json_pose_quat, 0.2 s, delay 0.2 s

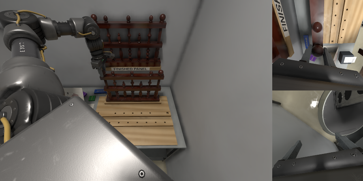R 10 -298 622, 1 2 -100, 1 100 2, 110. L 413 581 1114, 0 0 -100, -90 -43 0, 35. Base. Head 39 50. Camera 110 49 1609, 50 41 -77, 63 -78 0
{"right": {"position": [0.010, -0.298, 0.622], "rotation": [0.004, 0.005, 1.000, 0.010], "gripper": 0.110}, "left": {"position": [0.413, 0.581, 1.114], "rotation": [0.000, -0.845, 0.535, 0.000], "gripper": 0.035}, "base": [0.000, 0.000, 0.000], "head": [0.682, 0.871]}

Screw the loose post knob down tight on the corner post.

{"left": {"position": [0.413, 0.582, 1.114], "rotation": [0.000, -0.673, 0.740, 0.000], "gripper": 0.031}, "head": [0.681, 0.871]}
